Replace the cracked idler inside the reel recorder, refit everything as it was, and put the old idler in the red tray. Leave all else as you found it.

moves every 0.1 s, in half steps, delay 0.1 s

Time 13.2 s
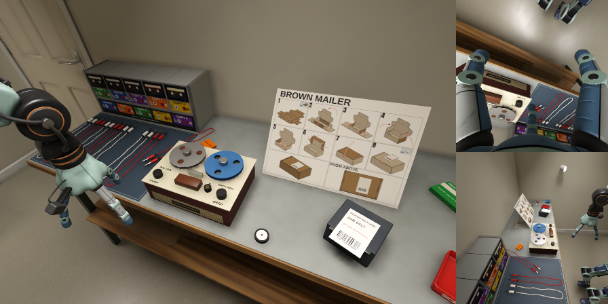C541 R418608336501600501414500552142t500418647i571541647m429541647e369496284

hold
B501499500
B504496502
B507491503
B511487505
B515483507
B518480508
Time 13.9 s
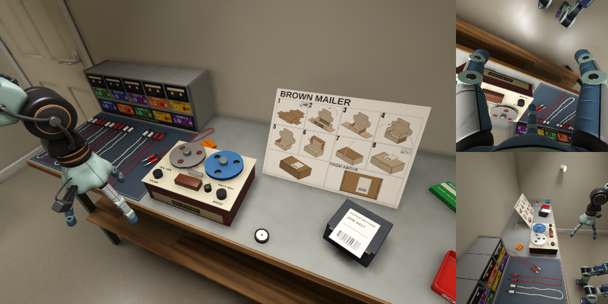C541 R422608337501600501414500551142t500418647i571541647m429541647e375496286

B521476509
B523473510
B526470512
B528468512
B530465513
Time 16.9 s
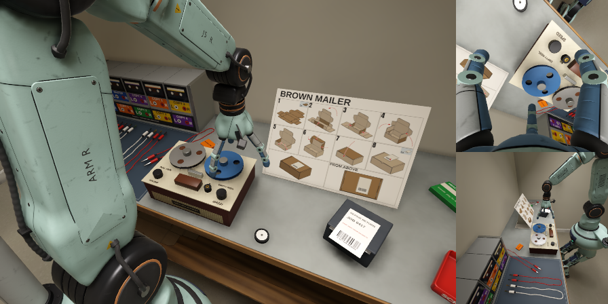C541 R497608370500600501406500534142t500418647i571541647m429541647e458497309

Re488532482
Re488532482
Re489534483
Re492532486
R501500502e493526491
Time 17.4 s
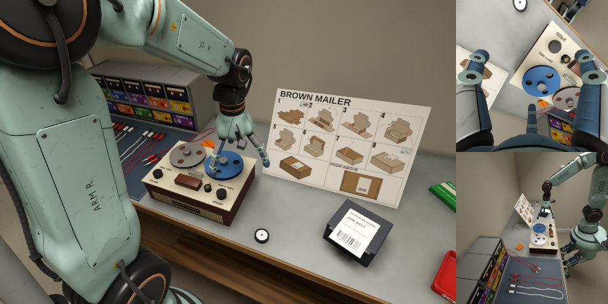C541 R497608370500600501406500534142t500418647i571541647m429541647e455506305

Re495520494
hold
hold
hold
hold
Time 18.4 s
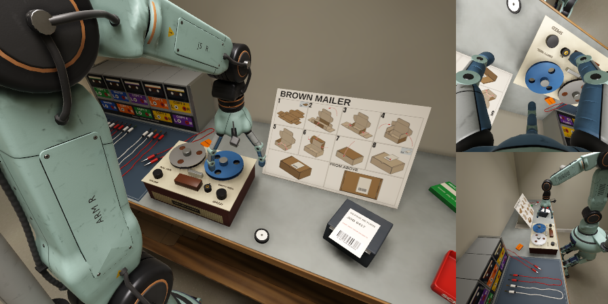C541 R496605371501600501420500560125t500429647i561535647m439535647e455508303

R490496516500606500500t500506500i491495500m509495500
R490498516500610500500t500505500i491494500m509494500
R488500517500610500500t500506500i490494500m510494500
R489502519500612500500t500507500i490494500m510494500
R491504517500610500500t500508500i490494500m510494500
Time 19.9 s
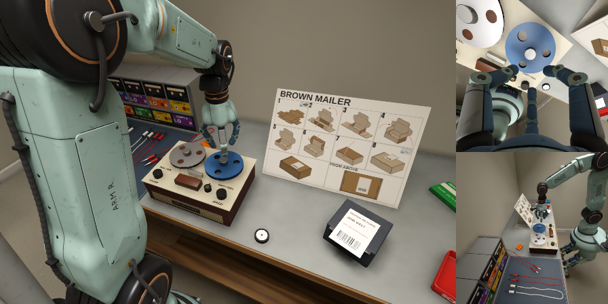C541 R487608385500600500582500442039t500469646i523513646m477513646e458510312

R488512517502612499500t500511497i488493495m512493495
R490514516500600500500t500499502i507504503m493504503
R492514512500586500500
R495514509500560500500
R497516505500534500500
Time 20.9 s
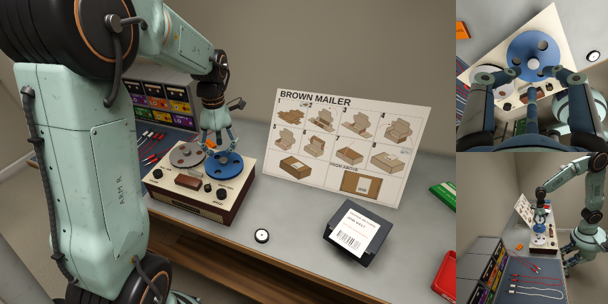C541 R484614389500600500504500400041t500471647i525514647m475514647e459512316

hold
hold
R503484500500506500500
R506474501500514500500
R506496501500518500500
R507528502500518500500
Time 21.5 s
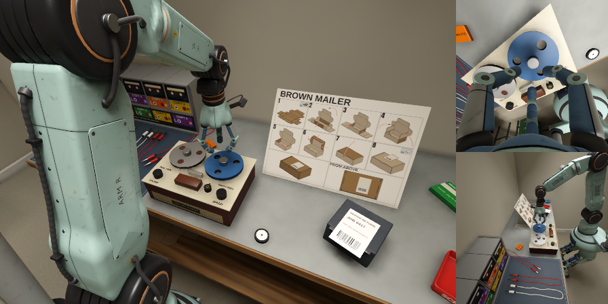C541 R485611389500600500498500400041t500471647i525514647m475514647e459511316

R506554501
R502566499499504498500
R500558500
R500538500
R500520500
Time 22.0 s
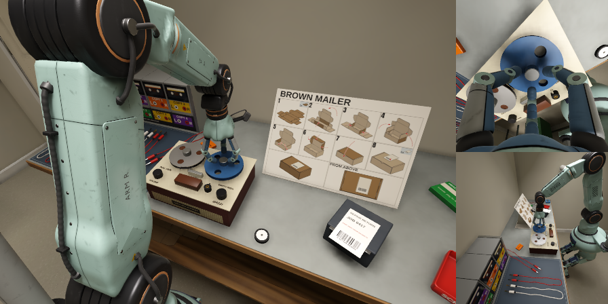C541 R486625389500600499490500400041t500471647i525514647m475514647e461514322

R499508498
hold
R500502500
hold
hold
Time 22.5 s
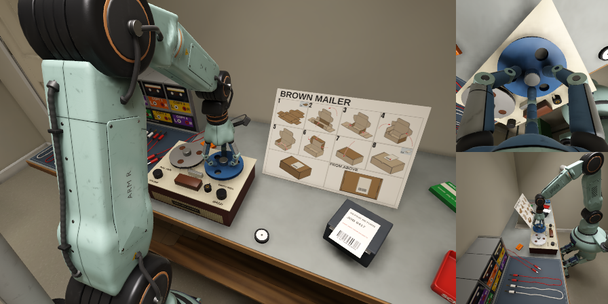C541 R486627389500600500490500400041t500471647i525514647m475514647e462514323

hold
Rt500505500i495497500m505497500
R503500500501498502500
Rt500506500i495497500m505497500
R500500500500498500500t500505500i495497500m505497500
R500500500500496500500t500505500i495497500m505497500
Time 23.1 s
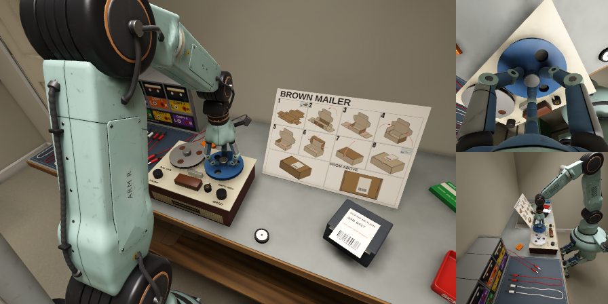C541 R486627389500600500492500400028t500478647i519511647m481511647e462514323

R500500500500494500500t500505500i495497500m505497500
R500500500500486500500t500506500i499499500m501500500
R500500500500476500500t500505498i493496497m508496496
R500500500500462500500t500513493i483490490m519490489
R500500500500446500500t500515491i480487487m522488487
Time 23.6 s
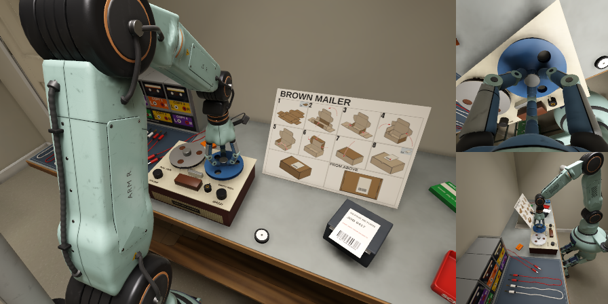C541 R486627389500600500511500401022t500481647i516510647m482509647e462514323

R500498500500422500500i481488488m521489488
R500498500500400500500t500514493
R500498500501392502500t500515492i480488488m522489487
R500498500501390502500t500517491i478487486m525488485
R500498500501388502500t500519490i476485484m527486483
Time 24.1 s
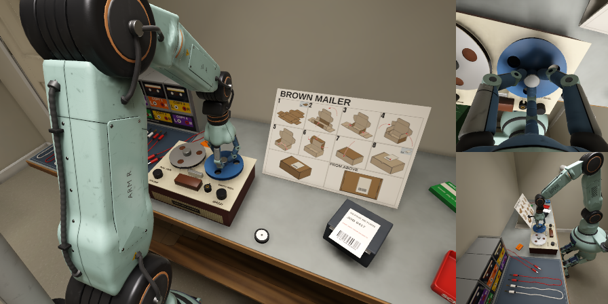C541 R486627389500600500585500447021t500482646i516509646m483509647e462514323

R500496500500390500500t500520489i475485483m528486482
R502496499500388500500
R500496500501388502500
R500496500500388503500
R501496502498386501500
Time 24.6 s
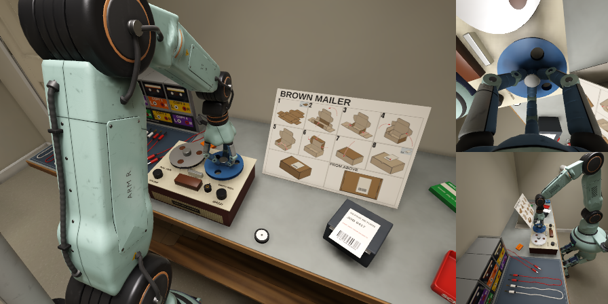C541 R486627389500600500589500546021t500482646i516509646m484509646e462514323

R501496502500386500500
R500496500501388502500
R500496500501390502500
R501496502500388500500
R501496502500386500500
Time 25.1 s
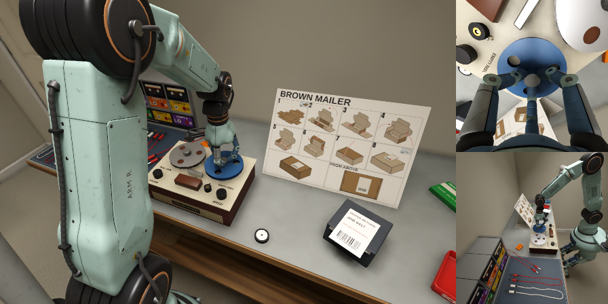C541 R486627389500600500505500600021t500481646i516508646m484509646e462514323

R500496500501386502500t500521489i473487483m526485483
R500496500500390503500
R501496502500390500500
R501496502500388500500
R500496500500390500500
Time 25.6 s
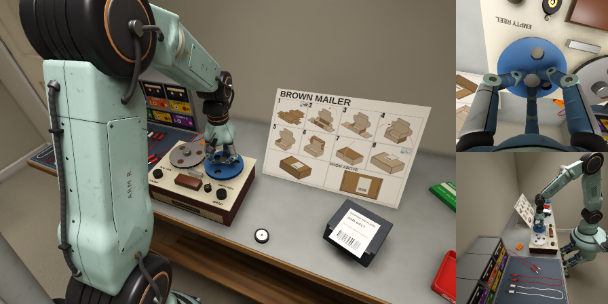C541 R486627389500600500416500554021t500482646i516509646m484509646e462514323

R501496502500388500500
R500496500500390500500
R500496500501388502500
R500496500501390502500
R500496500500388500500
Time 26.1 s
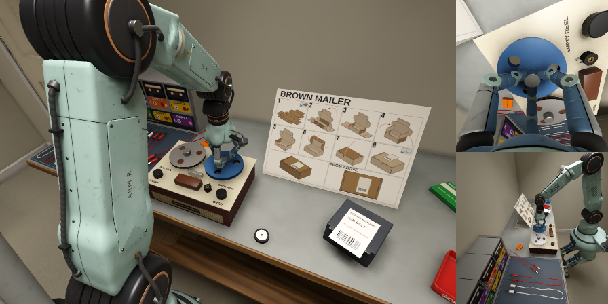C541 R486627389499600500411500454021t500482646i516509646m484509647e462514323

R500496500500396500500
R500496500500434500500
hold
R500496500500496500500t500515493i480489488m520489488
Rt500514493i481489489m519490489
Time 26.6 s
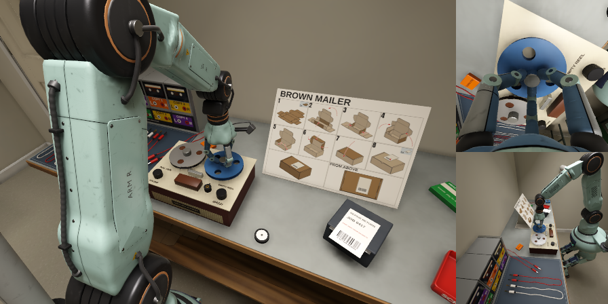C541 R486626389500600500444500417021t500482646i516509647m483509647e462514323

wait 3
R500494500
hold
Rt500515493i480488488m521489488
Rt500517491i477487485m524487485
Rt500519489i475486483m526486483
R500494500t500520489i474485482m527485482
R500494500500502500500t500510495i486492492m514492492
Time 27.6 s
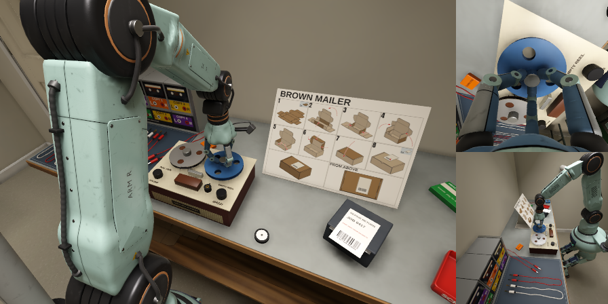C541 R486626389500600500444500417021t500482646i516509646m484509647e462514323

R500494500500506500500t500499500i500500501m500499500
R500494500502514499500t500497500i502501500m498501500
R500494500502526499500t500496500i503502500m497502500
R499498498500552500500t500494500i505503499m495503499
R500500500500584500500i505503499
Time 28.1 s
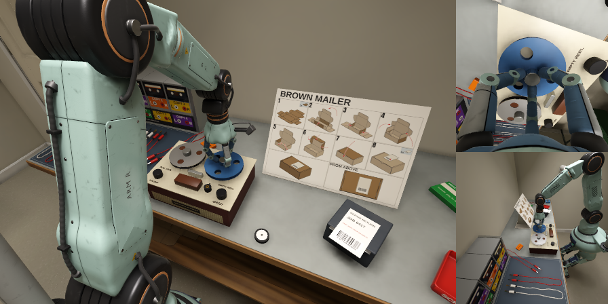C541 R486625389500600500426500432030t500477646i520511647m480512647e461514322

R500500500500602500500i503502500m497501500
R500500500500610500500i501501500
R500500500499612498500
R500500500499610498500
R500500500500612500500
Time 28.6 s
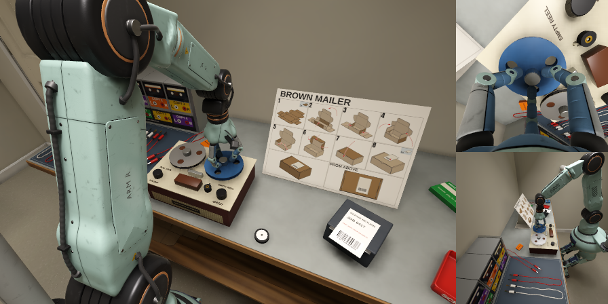C541 R486625389500600500404500527036t500474646i523513647m477513647e461514322

R500500500500610500500
R500500500500610500500
R500502500500612500500
R500500500500612500500
R500500500499610498500
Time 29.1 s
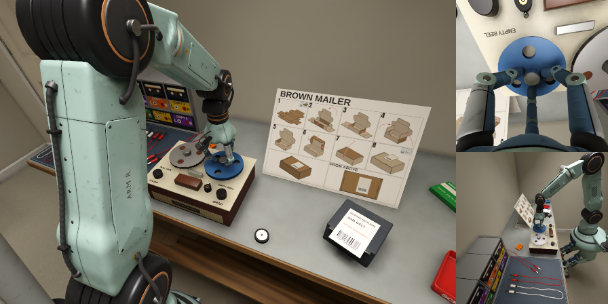C541 R486626389500600500475500597036t500474646i523513647m477513647e462514322

R500500500499610498500
R500500500500612500500
R500500500500612500500
R500500500500614500500
R500500500500612500500
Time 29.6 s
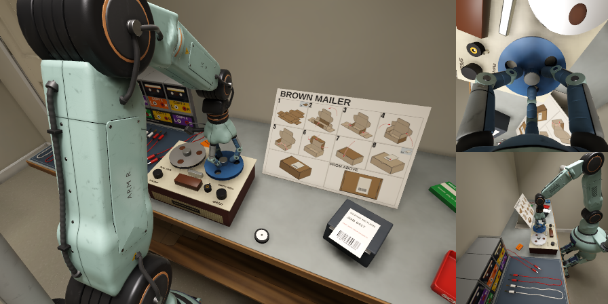C541 R486626389500600500571500570036t500474646i523513647m477513647e462514322

R500500500500612500500
R500500500499614498500
R500500500499610498500
R500500500499612498500
R499500498500612500500
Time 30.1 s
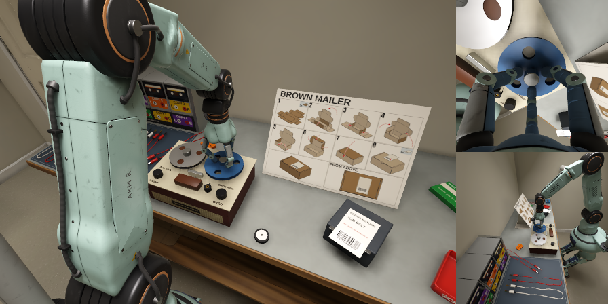C541 R486626389500600500596500473036t500474646i523513647m477513647e462514323

R499500498502586499500
R500500500502542499500
hold
hold
hold
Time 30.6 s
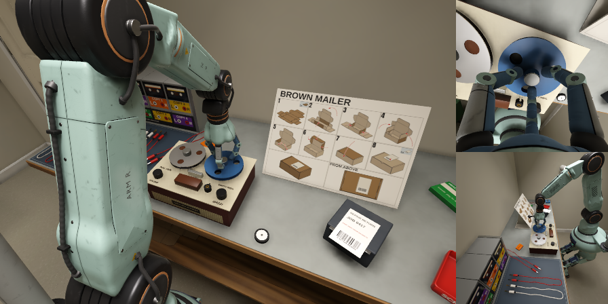C541 R486626389500600501579500438036t500474646i523513647m477513647e462514322

hold
R500502500
hold
R500502500
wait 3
R500500500498498501500t500504500i496498500m505498500
R500500500500496500500
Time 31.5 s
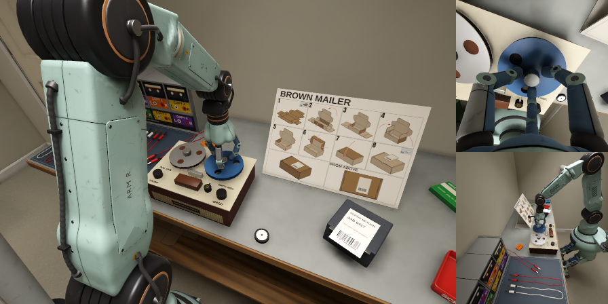C541 R486626389500600500579500439036t500474646i523513647m477513647e462514323

R500500500500494500500t500504500i496497500m505497500
R500500500500490500500t500504500i496497500m505497500
R500500500500480500500t500504500i496497500m505497500
R500500500500466500500t500502500i495498500m501500499
R500500500500436500500t500504499i494497498m507496497
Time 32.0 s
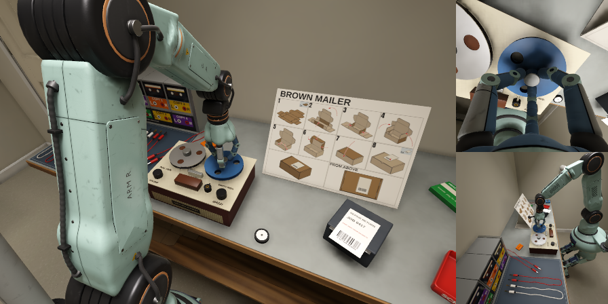C541 R486626389500600500586500449025t500479647i518510647m482510648e462514322

R500500500500406500500t500512494i485491491m517491490
R500500500500392500500t500518491i478486485m525487485
R500500500501388502500t500521489i475484482m528486482
R500498500501388502500
R500498500500388500500
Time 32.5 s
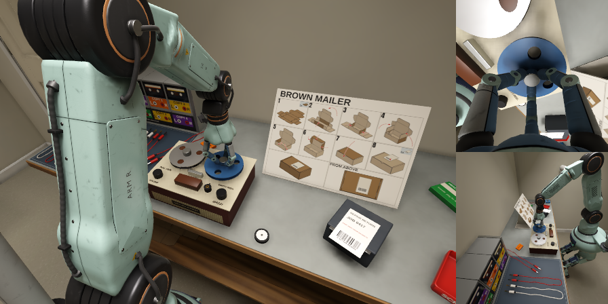C541 R486626389500600500593500536021t500481646i516510646m484508646e462514322

R500498500500386500500
R500498500498386501500
R500498500498390501500
R500498500501388502500
R500498500501386502500
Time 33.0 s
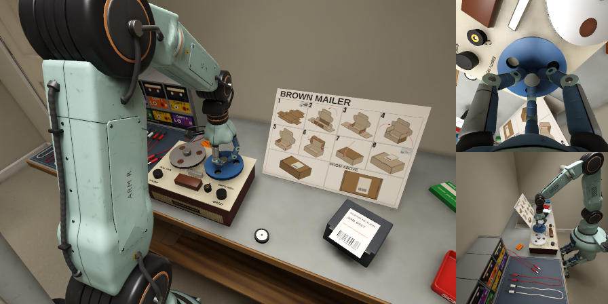C541 R486626389500600500516500599021t500481646i516509646m484509646e462514323

R500498500500386500500
R500498500500388500500
R500498500501390502500
R500498500500390503500
R500498500500388500500
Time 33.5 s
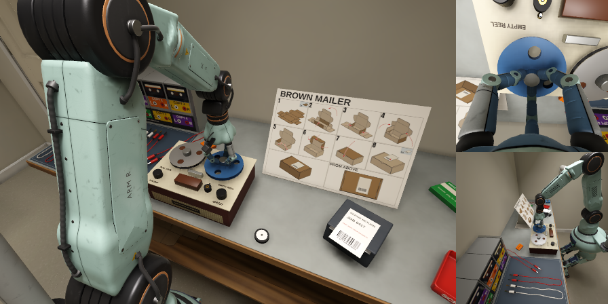C541 R486626389500600500422499563021t500481646i516509646m484509646e462514323

R500498500500388500500i476484483m526487483
R500498500500388500500
R502498499500388500500
R502498499501388502500
R500498500501388502500
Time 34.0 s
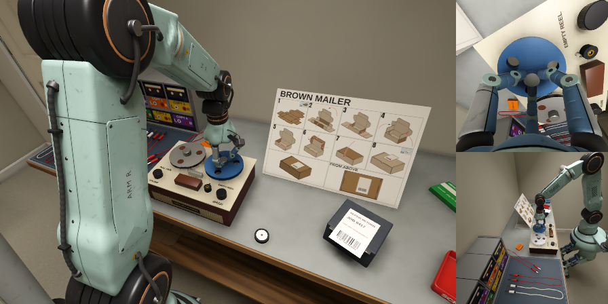C541 R486626389500600500407500463021t500481646i516509646m484509646e462514322

R500498500500398500500
R500498500500434500500
hold
Rt500518491i478486486m522487487
Rt500514493i482489489m518490490
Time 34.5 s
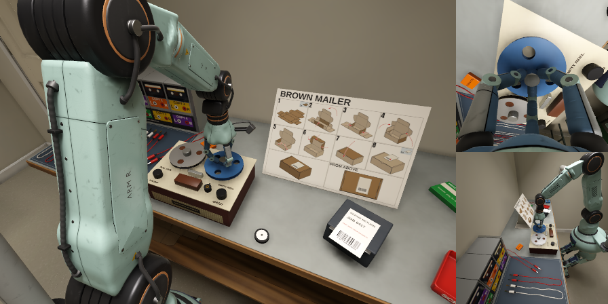C541 R486626389500600500444500417021t500481646i516509646m485509646e462514322

hold
hold
R501498502500504500500t500507497i490494495m509494496
R502498499500510500500t500500501i499500500m500499500
R502498499500520500500t500498500i501501500m498501500
R500498500500536500500t500496500i503502500m497501500
